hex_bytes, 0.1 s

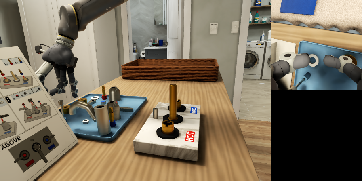R -317 180 633, -36 89 -26, 20 35 91, 23, tips 0 -24 157, 30 124 157, 0 22 160, -30 124 157. Base. Camera 1117, -1 28 96, 100 5 0

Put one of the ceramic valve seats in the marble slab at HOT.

80F80681A800800800DA0800800800800800800800800800800800800800800800
